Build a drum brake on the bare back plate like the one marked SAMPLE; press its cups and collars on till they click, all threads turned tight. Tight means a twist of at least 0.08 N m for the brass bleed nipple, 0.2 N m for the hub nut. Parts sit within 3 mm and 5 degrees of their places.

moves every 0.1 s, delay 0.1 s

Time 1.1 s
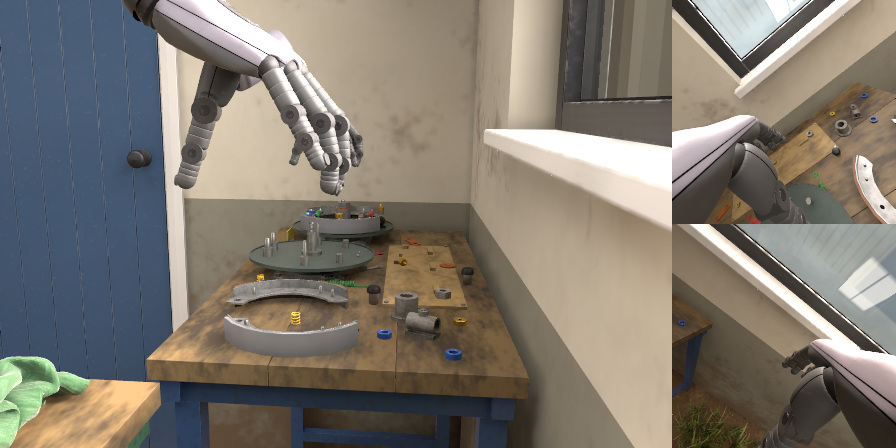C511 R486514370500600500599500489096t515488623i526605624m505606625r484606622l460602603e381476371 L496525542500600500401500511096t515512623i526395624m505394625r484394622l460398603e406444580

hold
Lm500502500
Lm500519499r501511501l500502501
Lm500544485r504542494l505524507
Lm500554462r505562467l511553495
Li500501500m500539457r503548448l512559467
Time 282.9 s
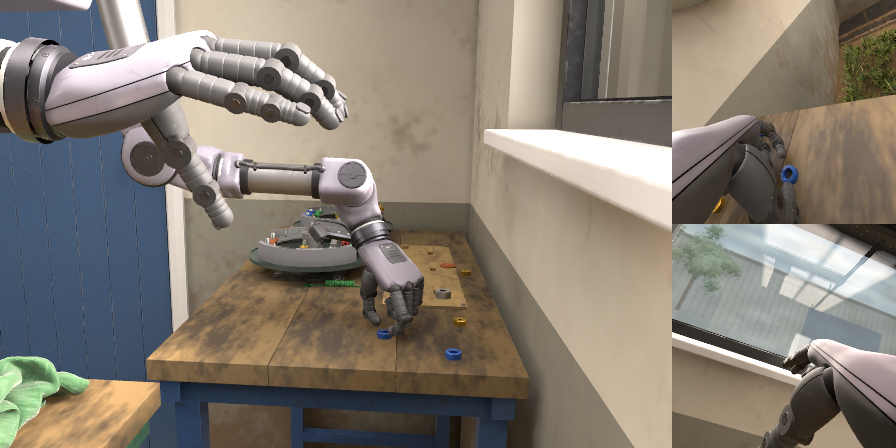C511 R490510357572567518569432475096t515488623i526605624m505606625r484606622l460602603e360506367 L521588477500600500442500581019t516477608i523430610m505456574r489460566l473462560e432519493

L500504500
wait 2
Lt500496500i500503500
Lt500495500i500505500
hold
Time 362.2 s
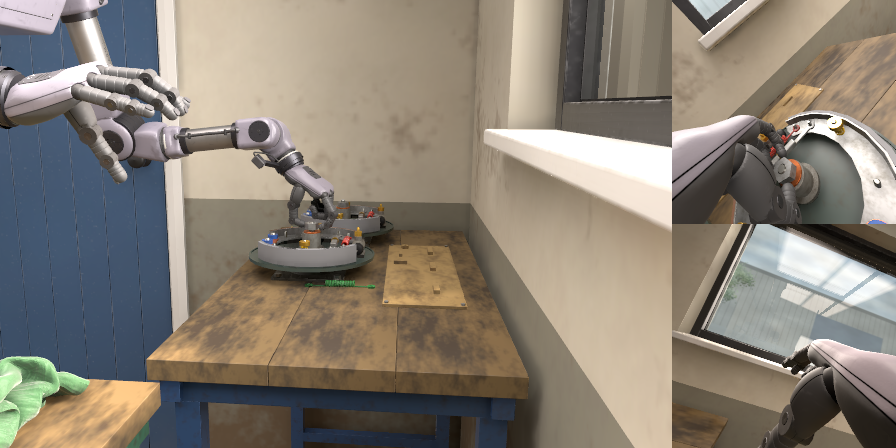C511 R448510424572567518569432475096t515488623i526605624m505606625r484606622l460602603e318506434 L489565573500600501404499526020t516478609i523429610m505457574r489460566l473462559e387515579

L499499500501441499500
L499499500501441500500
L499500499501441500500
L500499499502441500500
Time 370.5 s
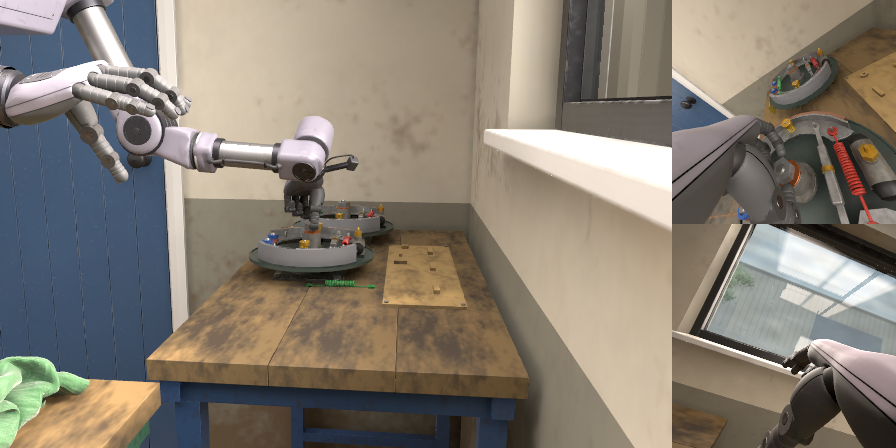C511 R448510424572567518569432475096t515488623i526605624m505606625r484606622l460602603e318506435 L488565572499600500526500403021t515479608i523429610m505457574r489460566l473463559e413512544

hold
hold
hold
Lt500498500i500503499
L501501500t500495500i499505499
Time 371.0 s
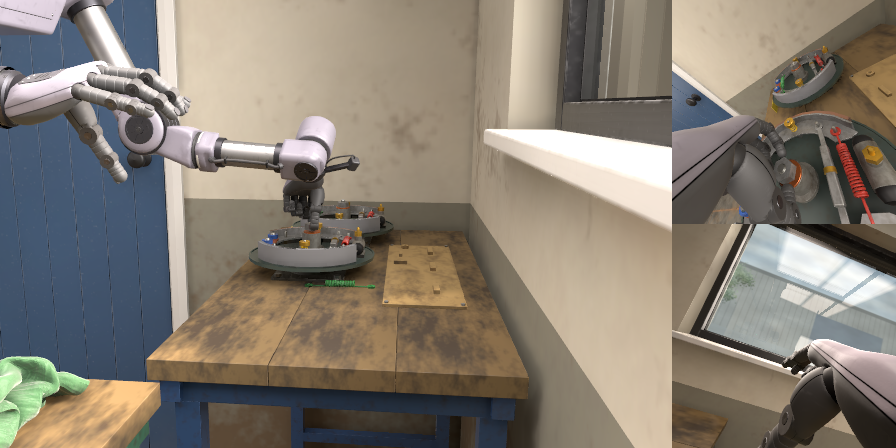C511 R448510424572567518569432475096t515488623i526605624m505606625r484606622l460602603e318506434 L487565572499600500526500403021t515478608i523429610m505457574r489460566l473463559e413511544

hold
L500500501500503500500i499504500
L500500501500521500500i499504500
L500501501500541500500t500499500i499504500
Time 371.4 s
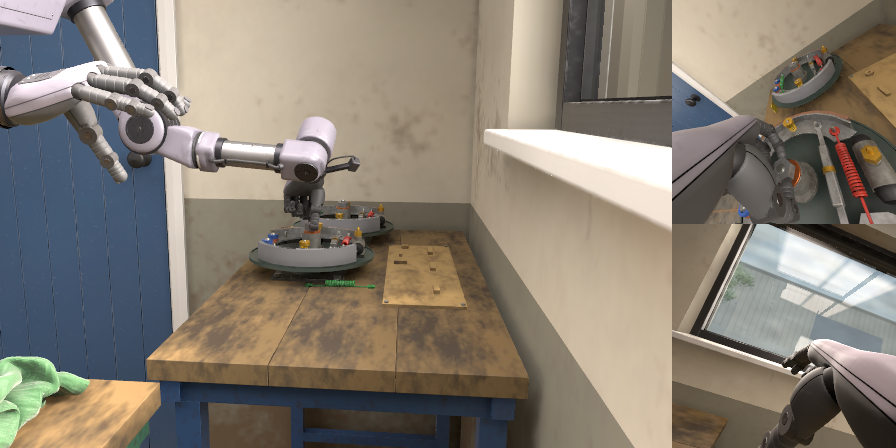C511 R448510424572567518569432475096t515488623i526605624m505606625r484606622l460602603e318506434 L488565572499600500521500402013t515474608i523434609m505457574r489460566l473463559e410513544

L499501501500551500500i500499500
L500500501500553500500t501496499i500505498m500500499r500500499l500500499
L501500501500554500500t501490496i499511495m500500497r500500497l500500498
L501500501500554499500t502485494i499516492l500500497
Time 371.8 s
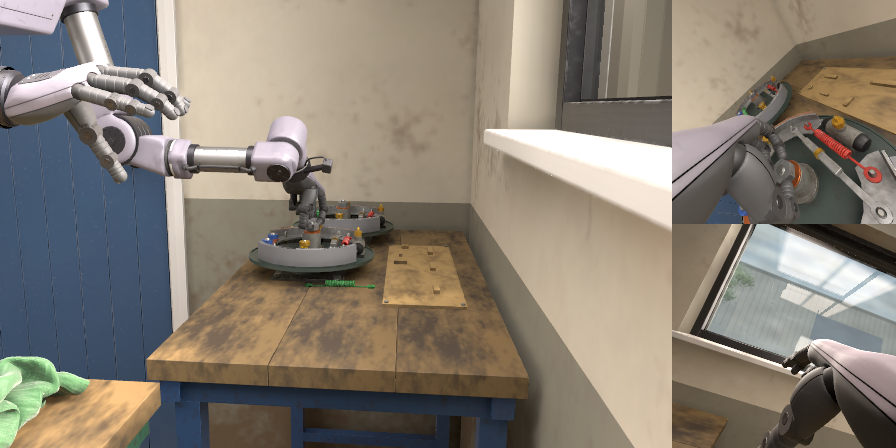C511 R448510424572567518569432475096t515488623i526605624m505606625r484606622l460602603e318506434 L488565573498600501453500412013t516474608i523435609m505457574r489460565l473463559e393518549

L501500501500554499500m500500497r500500497
L501500501500553499500t503483493i499516492m500500497r500500497l500500498
L501500501500553499500m500500497r500500497l500500498
L501500501499554499500m500500497r500500497l500500498
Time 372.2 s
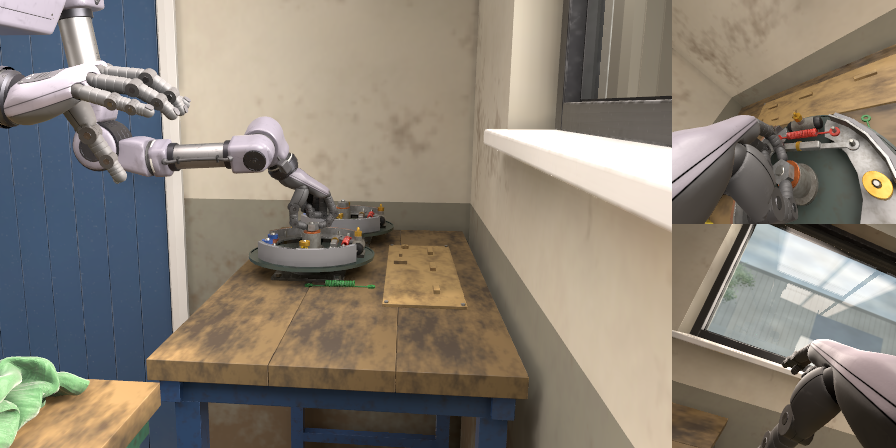C511 R448510424572567518569432476096t515488623i526605624m505606625r484606622l460602603e317506434 L489565572499600502405500469012t514473608i522437609m505457570r489460561l473463556e384519563

L502500501499554500500t504483493m500500497r500499497l500499498
L502500501499554500500
L502500500499554500500m500500497r500499498l500499498
L502500500499553500500
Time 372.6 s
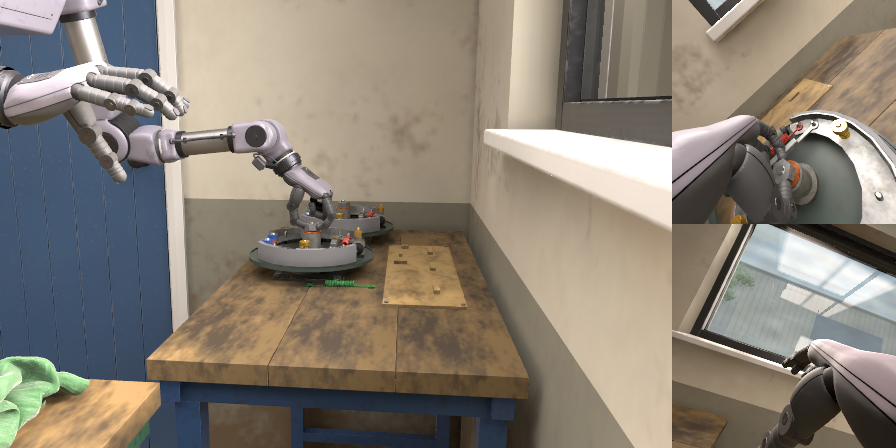C511 R448510424572567518569432475096t515488623i526605624m505606625r484606622l460602603e317506434 L489566572500600502410499543011t514473608i522438609m505457566r488459558l473462553e389514581

L502500500499553500500
L502500499499553500500t504483493m500499498r500499499l500499499
L502500499499554500500
L502500499499555500500
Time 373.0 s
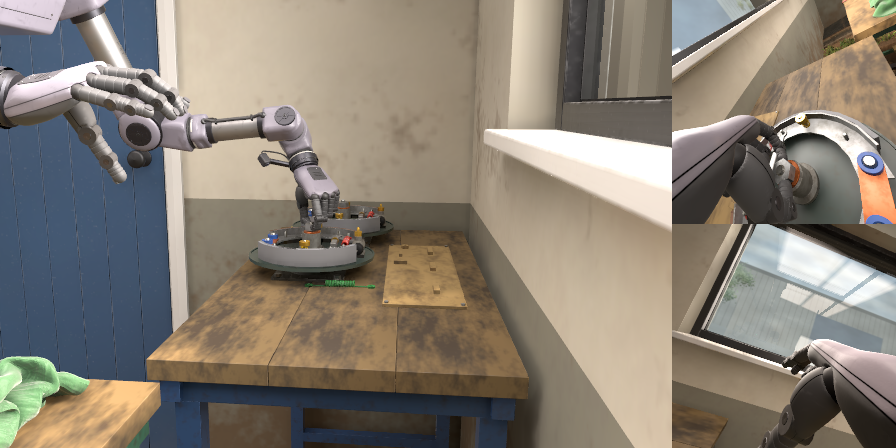C511 R448510424572567518569432475096t515488623i526605624m505606625r484606622l460602603e317506435 L489566572501600502455499589011t514473608i522438609m505456564r488458557l473461552e401510586

L502500498499554501500
L502500498499554501500
L502499498500553501500
L501499498500550501500
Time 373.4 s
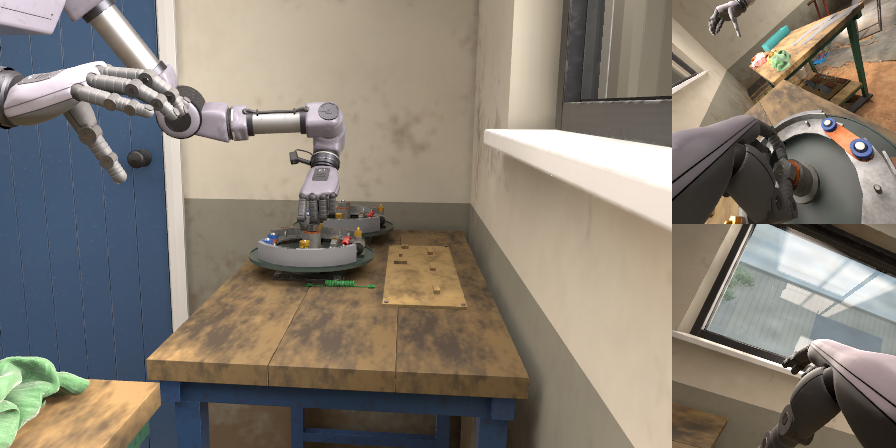C511 R448510424572567518569432475096t515488623i526605624m505606625r484606622l460602603e318506435 L489566572502600500531500595011t515472608i522437609m505456563r488458556l472460551e423502577

L501499498500534501500
hold
L502499498500503500500
hold
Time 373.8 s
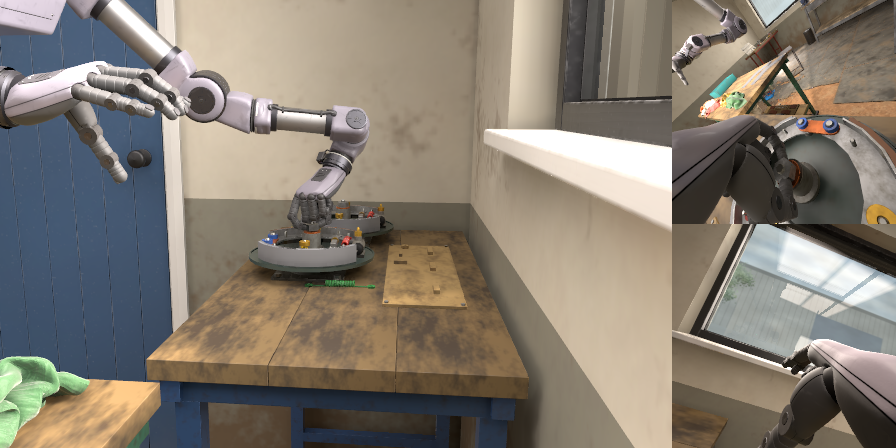C511 R448510424572567518569432475096t515488623i526605624m505606625r484606622l460602603e318506435 L488566572501600499571500571011t515472608i522437609m505456563r488458556l472460551e435495568

hold
L501500499
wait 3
Lt503486494i499513493m500499500r500499500l500499499
Lt501494498i499506498l500499500
Lt500501500i500500501m500501500r500501500l500501500
Li500499500m500501500r500501500l500501501
L501500499t500501500
Lt500501500i500499499
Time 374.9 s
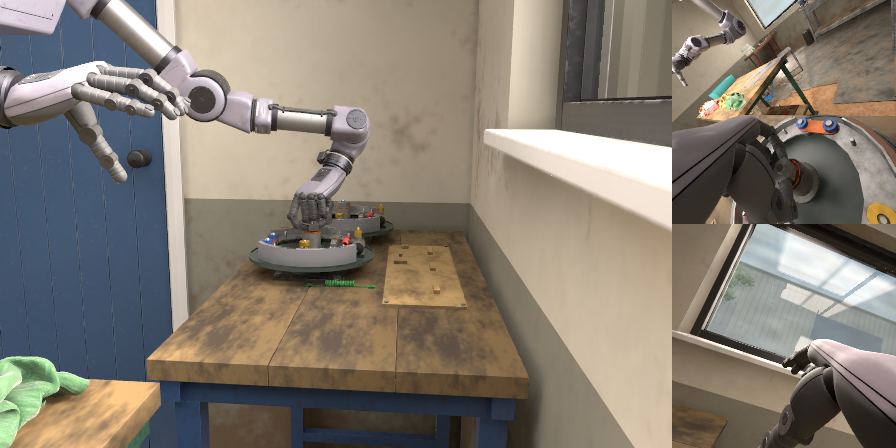C511 R448510424572567518569432475096t515488623i526605624m505606625r484606622l460602603e318506434 L489566571501600499571501570013t515473608i522435610m505456563r488458556l472461551e435495567

Lt500503500i500498500
Lt500507501i501493500m500500502r500500502l500500501
Lt501505500i501494500m500501506r500501505l500501504
Lt501501500m500502507r500502506l500502505
Lm500501507r500501506l500501505
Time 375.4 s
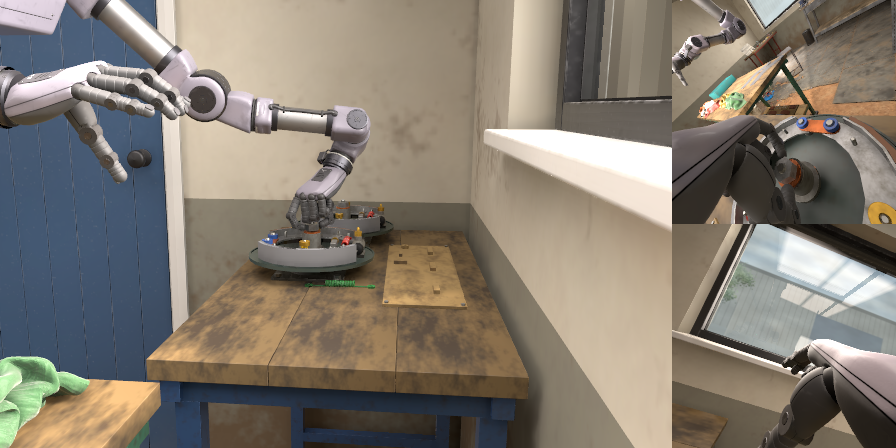C511 R448510424572567518569432475096t515488623i526605624m505606625r484606622l460602603e318506434 L489566571501600499571501570022t515480609i523429610m505456565r488459558l473461553e435495567

Lm500499505r500501505l500501504
L500500500500499500500i500501500m500499504r500500503
L501500500500481500500m500499502
L502500500501458500500
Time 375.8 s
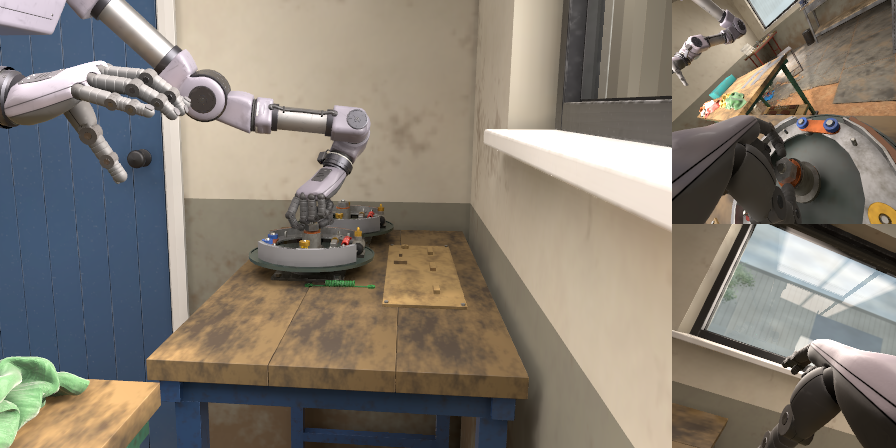C511 R448510424572567518569432475096t515488623i526605624m505606625r484606622l460602603e318506434 L489566571501600499569500572021t515478608i523429610m505457574r489460565l473463559e433496569

L500500502500444500500
L500500501499442500500
L500500501499441499500
L500500501499442499500
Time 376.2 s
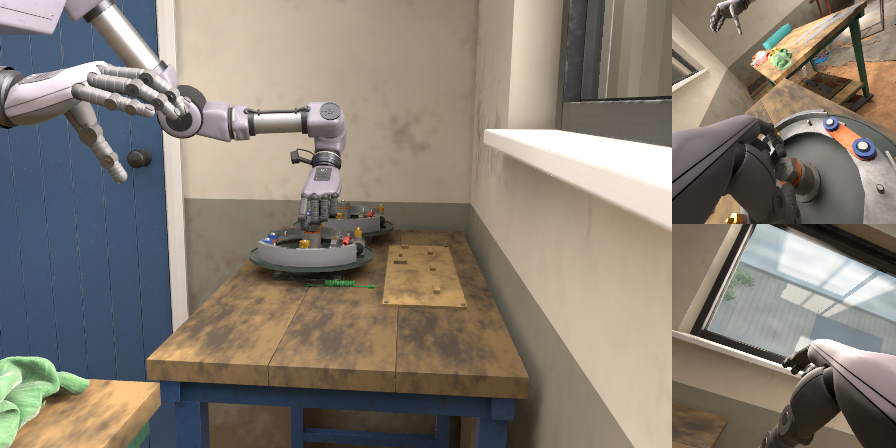C511 R448510424572567519569432475096t515488623i526605624m505606625r484606622l460602603e317506434 L490566572501600501499499600020t515478608i523429610m505456574r489460566l473463559e412507583

L499500501499441499500
L499500501499441499500
L499499501499441499500
L499499500500441499500
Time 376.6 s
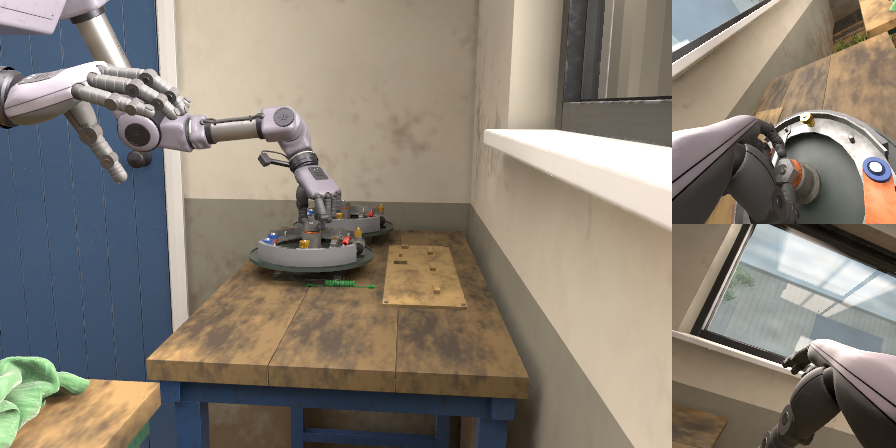C511 R448510424572567518569432475096t515488623i526605624m505606625r484606622l460602603e318506434 L489566573500600501426499567020t515478608i523429610m505456574r489460566l473463559e391513583

L499500500500441499500
L499500500501441499500
L499500501501440499500
L499500500502441499500
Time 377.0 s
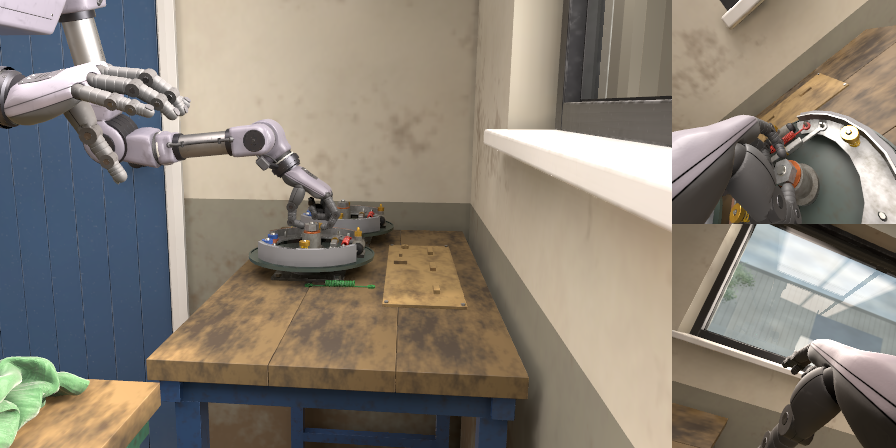C511 R448510424572567518569432475096t515488623i526605624m505606625r484606622l460602603e318506435 L489565573499600500401499490020t515478608i523429610m505456574r489460566l473463559e384519565

L499500499502441500500
L499499498501441500500
L499499499501440500500
L499500499501441500500
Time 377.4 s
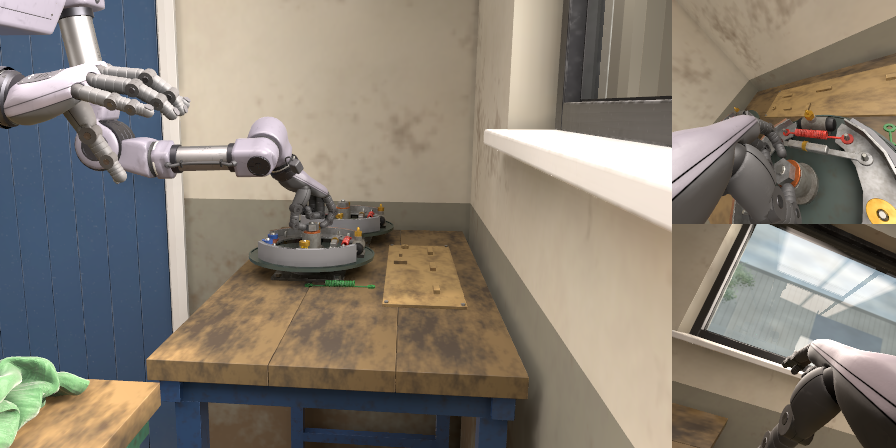C511 R448510424572567518569432475096t515488623i526605624m505606625r484606622l460602603e318506435 L488565573499600499441499419020t515478608i523429610m505456574r489460566l473463559e394518548

L499500499501440501500
L500499498501442501500
L500498499502459501500
hold
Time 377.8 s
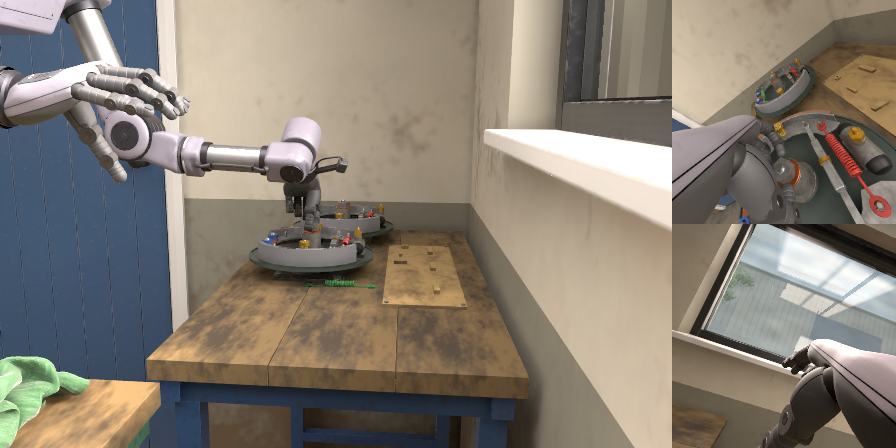C511 R448510424572567518569432475096t515488623i526605624m505606625r484606622l460602603e318506435 L488566572500600499518499402020t515478608i523429610m505456574r489460566l473463559e412512544

L498500500500496501500
hold
hold
hold
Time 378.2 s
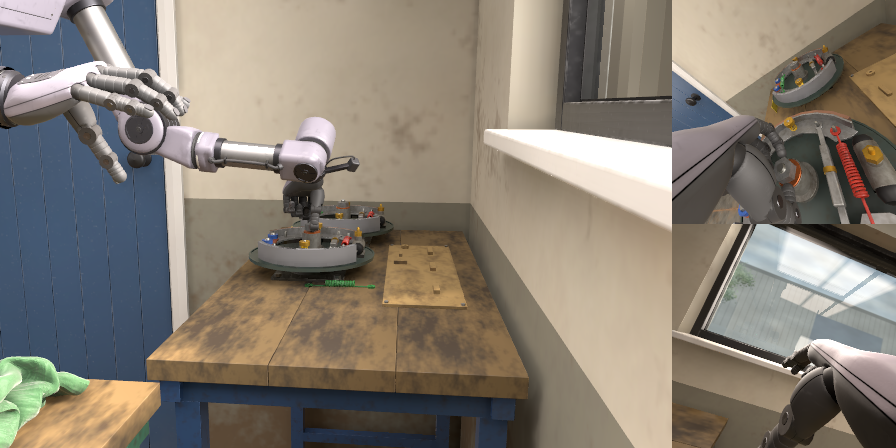C511 R448510424572567518569432475096t515488623i526605624m505606625r484606622l460602603e317506435 L488565572499600500526500403020t515478608i523429610m505456574r489460566l473463559e413511544

hold
L500501500t500498500i500503500
L500501500t500496500i500505500
Lt500496500i500505500
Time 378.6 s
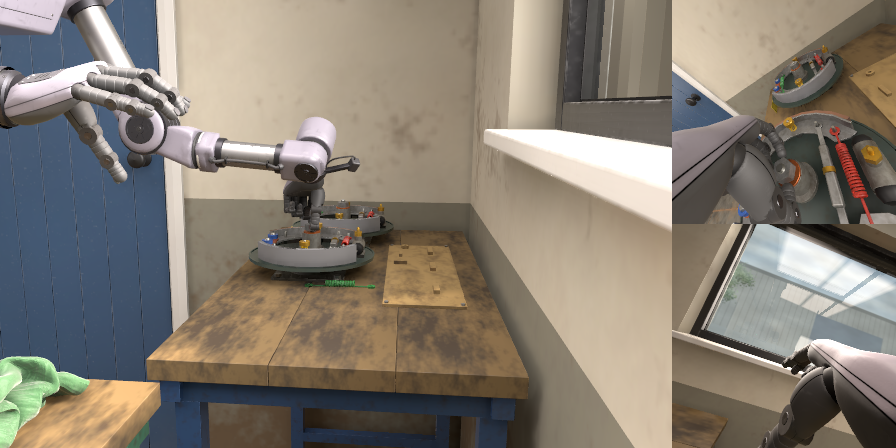C511 R448510424572567518569432475096t515488623i526605624m505606625r484606622l460602603e318506434 L488566572499600500526500403017t515476608i523432610m505456574r489460566l473463559e413511544

L500500501500504500500t500497500i500505500
L500500501500521500500t500498500i500502500
L500501501500541500500t500498500i500499500
L499501500500551500500t500500499i500504498
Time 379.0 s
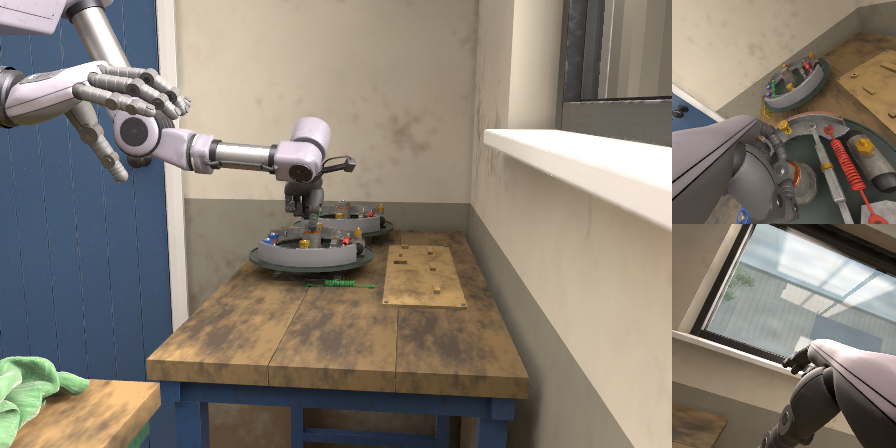C511 R448510424572567518569432475096t515488623i526605624m505606625r484606622l460602603e318506434 L488565573499600500506500400013t516474609i523435610m505456574r489460566l473463559e410513544

L500501501500553500500t501493497i499511495m500500498r500500498l500499498
L501500502500554500500t501487494i499516492m500500497r500500497l500500497
L500500501500554499500t502484494i499516492m500500497r500500497
L500500501500554499500t502483493i499517491m500500497r500500497l500500498
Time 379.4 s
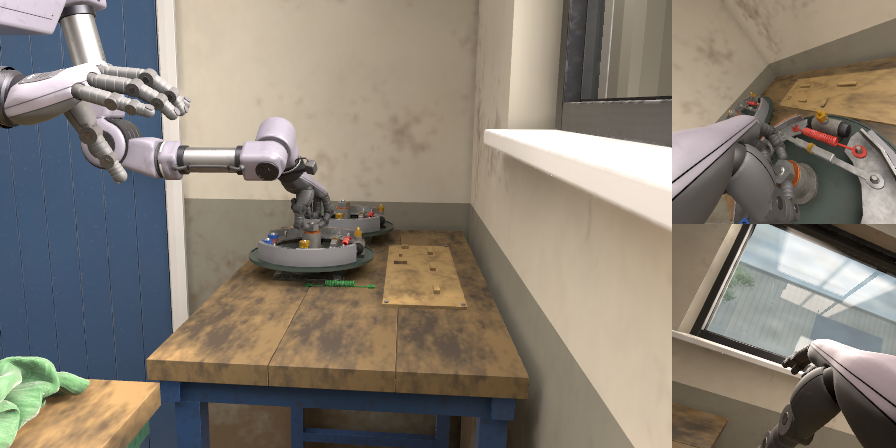C511 R448510424572567518569432475096t515488623i526605624m505606625r484606622l460602603e318506434 L488566573499600501429500430014t515475608i522436609m505456571r489460563l473463557e390519552

L501500501500553499500m500500497r500500497l500500498
L501500501500553500500m500500497r500500497l500500498
L501500501500553500500m500500497r500499497l500500498
L502500501499554500500
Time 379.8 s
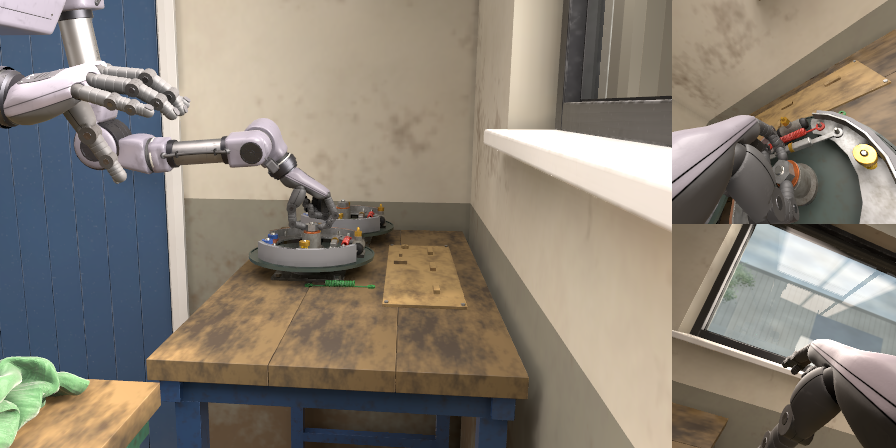C511 R448510424572567518569432475096t515488623i526605624m505606625r484606622l460602603e317506434 L489566572499600502400499497014t515475609i522436610m505456567r489459559l473462554e384518568

L502500501499554500500m500500497r500499498l500499498
L502500501499553500500
L503500501499553500500
L503500500499554500500m500499498r500499499l500499499
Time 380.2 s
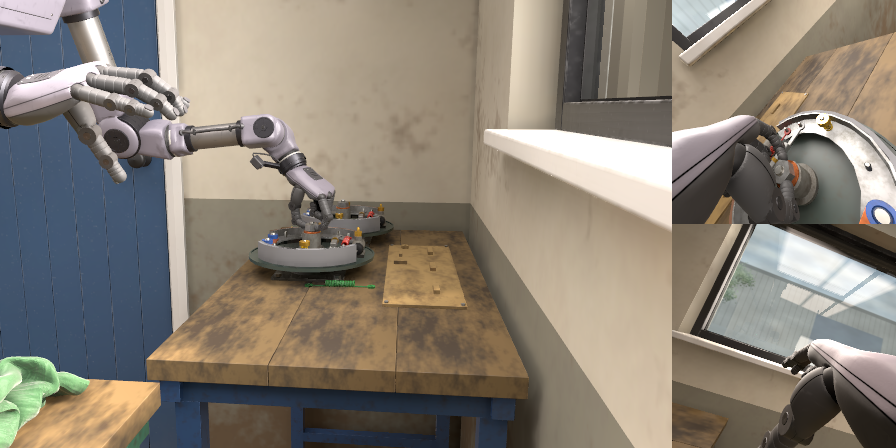C511 R448510424572567518569432475096t515488623i526605624m505606625r484606622l460602603e317506434 L489566572500600502420499559014t515475609i522436610m505456565r488459557l473462552e389514582

L503500500499554500500
L503500500499554500500
L503500499499554500500r500499499l500499499
L503500499499554500500
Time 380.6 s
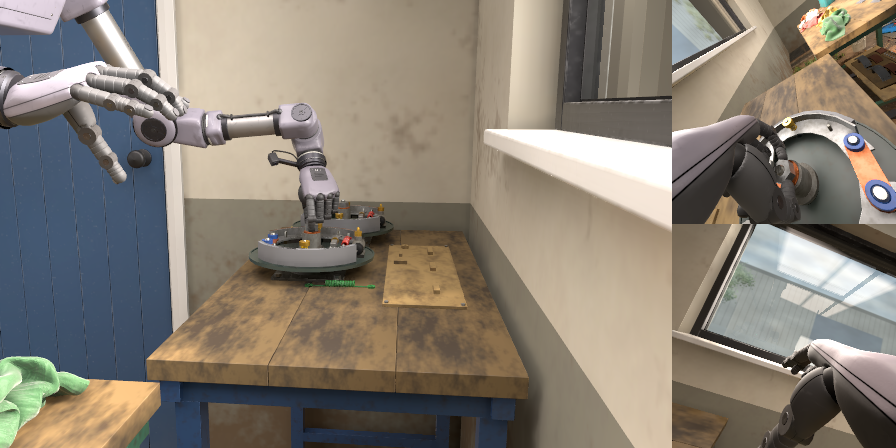C511 R447510424572567518569432475096t515488623i526605624m505606625r484606622l460602603e318506435 L488566572501600500492500600014t517475608i522436610m505455563r488457556l472460551e411507583

L503500498500555500500
L502500498500554500500
L502500498500550501500
L502499498500534501500
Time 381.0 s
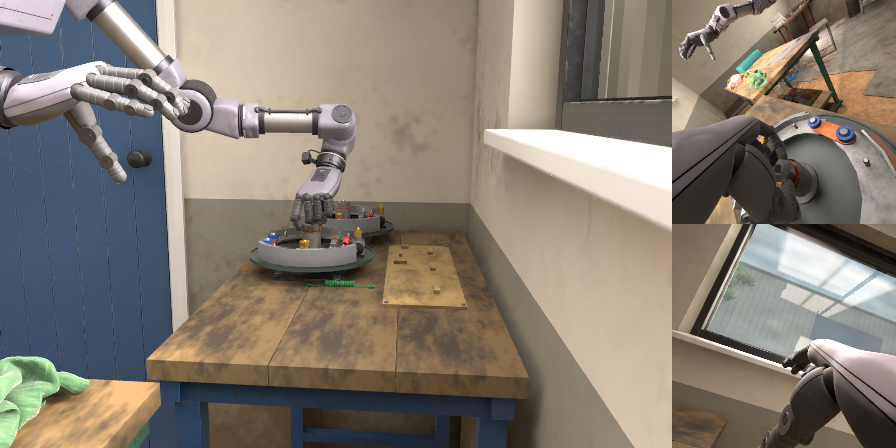C511 R448510424572567518569432475096t515488623i526605624m505606625r484606622l460602603e318506435 L488566572501600499562500578014t517474608i522435610m505455563r488457555l472460551e432498570

hold
hold
hold
L501500499
hold
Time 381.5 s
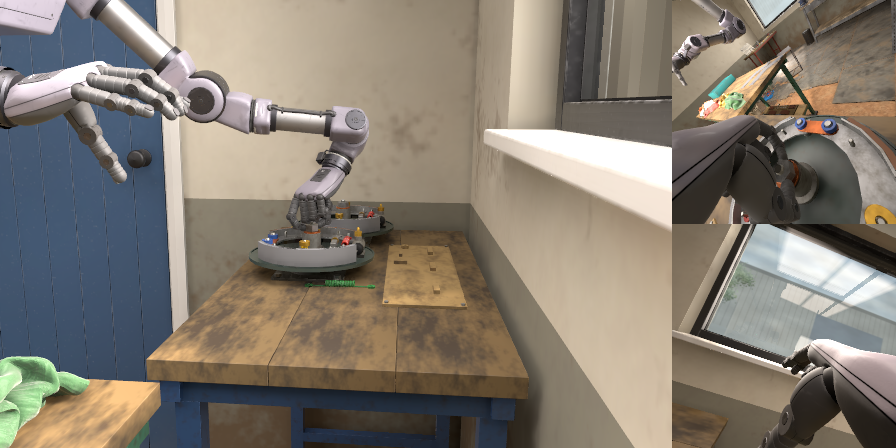C511 R448510424572567518569432475096t515488623i526605624m505606625r484606622l460602603e318506435 L488566572501600499571500570014t516474608i522436610m505455563r488457555l472460551e434496568

hold
hold
Lt501485495i499515493
Lt500494498i499506497
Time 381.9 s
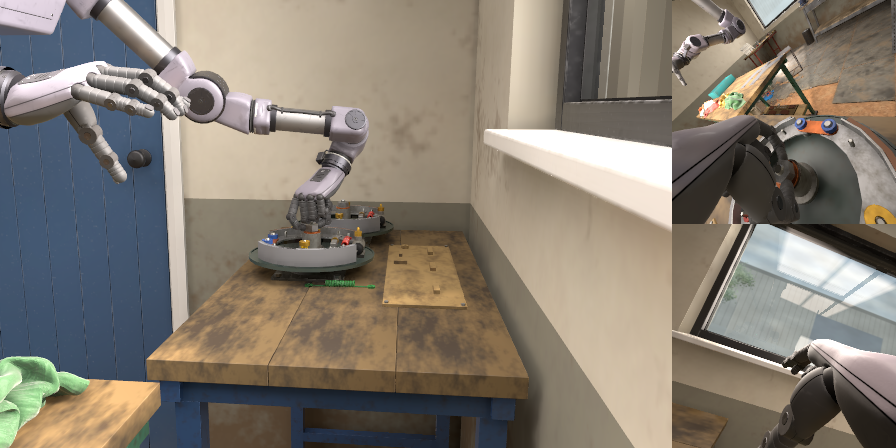C511 R448510424572567518569432475096t515488623i526605624m505606625r484606622l460602603e318506434 L488566572501600499571500570014t516474608i522436610m505455563r488457555l472460551e434496568

Lt500501500i500500501
Li500499500
Lt500501500
Lt500502500i500499500
Lt500503500i500497500
Lt500505500i500495500
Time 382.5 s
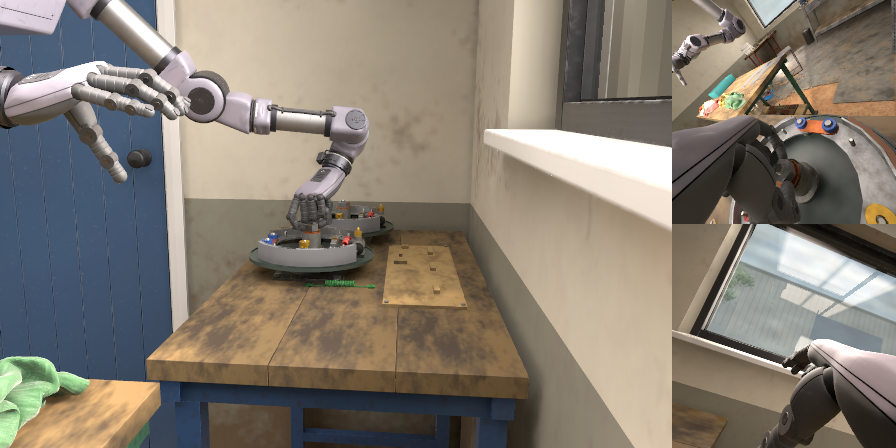C511 R448510424572567518569432475096t515488623i526605624m505606625r484606622l460602603e318506434 L488566572501600499571500571017t516477608i523434610m505455563r488457555l472460551e435496568

hold
Lt500501500m500501505r500502504l500502504
Lt500498500m500502507r500503506l500501504
Lm500501507r500502507l500501505
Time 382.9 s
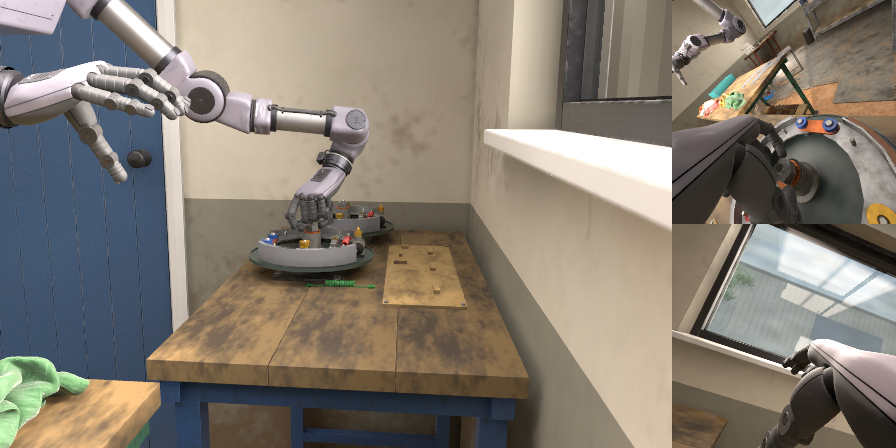C511 R448510424572567518569432475096t515488623i526605624m505606625r484606622l460602603e318506434 L488566572501600499571500571023t516480609i523429610m505456566r488458558l473461553e435496568

L500500501500499500500i500500499m500500506r500501506l500501505
L501500500500482500500
L503500499500459500500m500500503r500500502
L501501501500444500500r500500501l500500501
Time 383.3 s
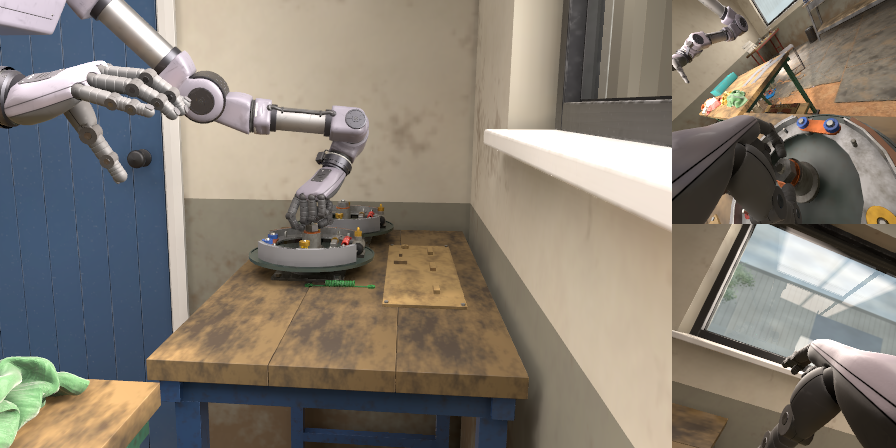C511 R448510424572567518569432475096t515488623i526605624m505606625r484606622l460602603e318506434 L489566571501600500558500582021t516478608i523429609m505457573r489460565l473462559e429499572

L500500501499442500500r500500501
L500500501499441500500
L500500501499441499500
L500500501499441499500
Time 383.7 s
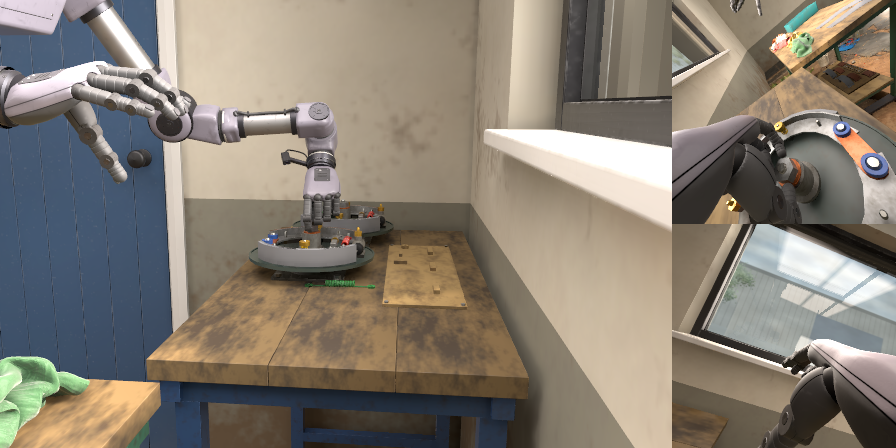C511 R448510424572567519569432475096t515488623i526605624m505606625r484606622l460602603e318506434 L489566572500600501480499598020t516478608i523429609m505457574r489460566l473462559e406508585

L499500501499440499500
L499499501500441498500
L499499500500441498500
L499500500500440499500
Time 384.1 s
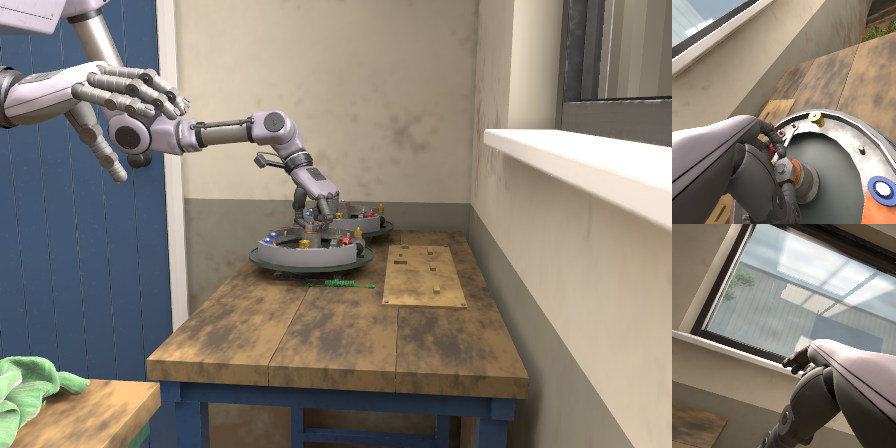C511 R448510424572567518569432475096t515488623i526605624m505606625r484606622l460602603e318506434 L489566573500600501414499551020t516478608i523429609m505457574r489460566l473462559e387515580

L499500500500440499500
L499499500501440499500
L498500500502441500500
L499500499502441500500
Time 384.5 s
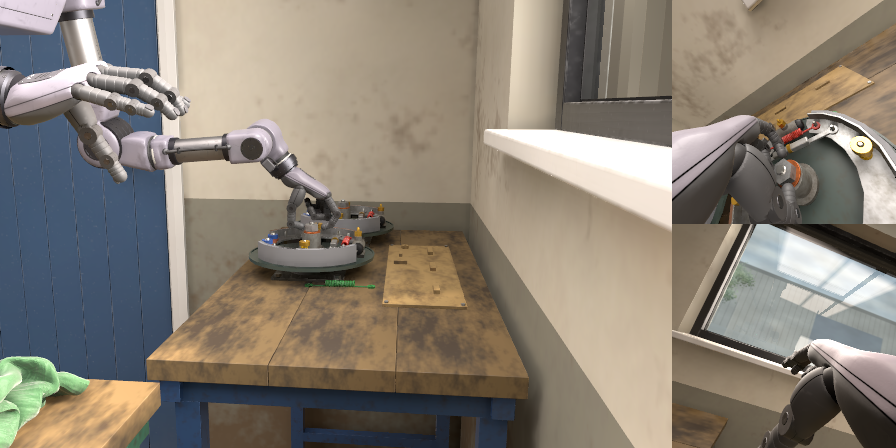C511 R448510424572567518569432475096t515488623i526605624m505606625r484606622l460602603e318506435 L488566573499600500405499470020t516478608i523429609m505457574r489460566l473462559e385519560

L500499499501440500500
L499499499501441500500
L499499499502440500500
L499499498502441501500
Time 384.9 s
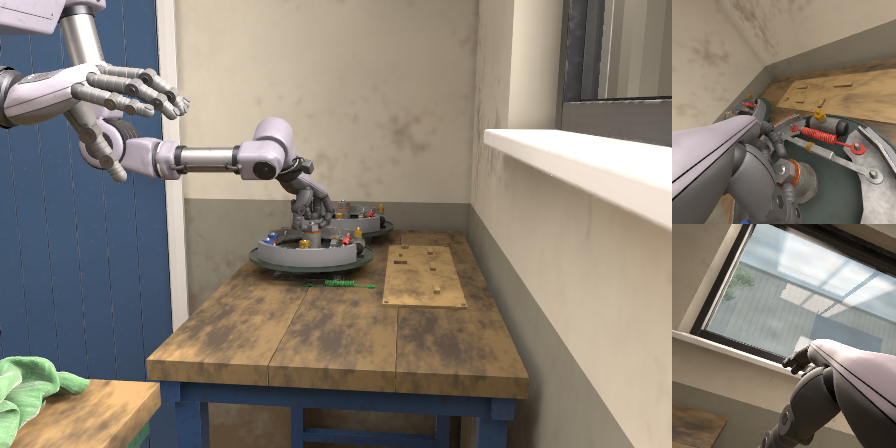C511 R448510424572567518569432475096t515488623i526605624m505606625r484606622l460602603e318506435 L488566573499600499459499409020t516478608i523429609m505457574r489460566l473462559e398517546

L500499498501443501500
L500498499501460501500
L500498500501482501500
hold
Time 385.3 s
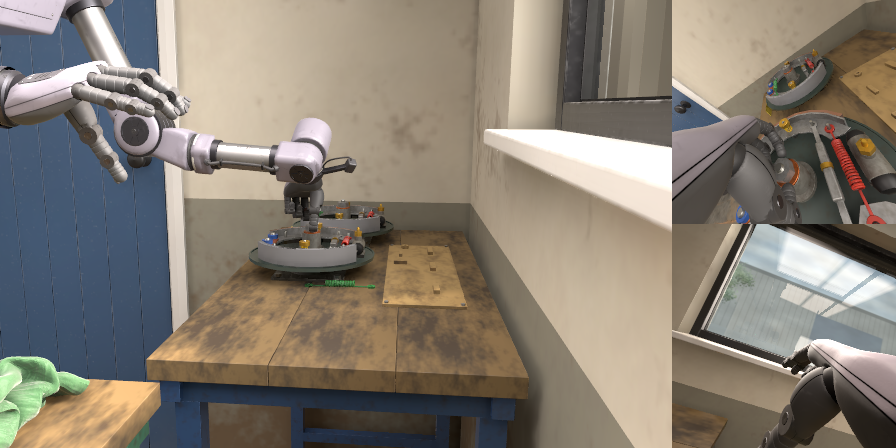C511 R448510424572567518569432475096t515488623i526605624m505606625r484606622l460602603e318506435 L488565572499600500524500403020t516478608i523429609m505457574r489460566l473462559e413511544

L499501500
Lt500499500i500501500
L500500500t500496500i500504500
Lt500495500i500505500
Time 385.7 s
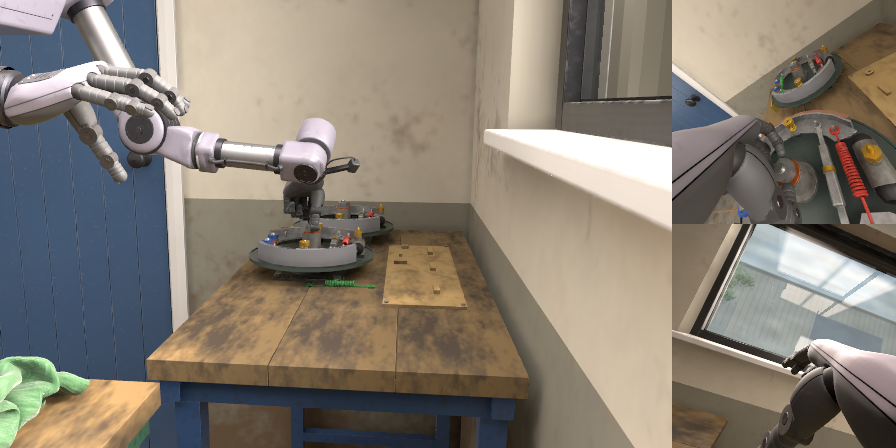C511 R448510424572567518569432475096t515488623i526605624m505606625r484606622l460602603e318506434 L488566572499600500525500403019t516478608i523430609m505457574r489460566l473462559e413511544

Li500505500
Li500499500
Lt500498498i500504498m500500499r500500499
Lt501492496i499511495m500500497r500500497l500500498
Lt502486494i499516492
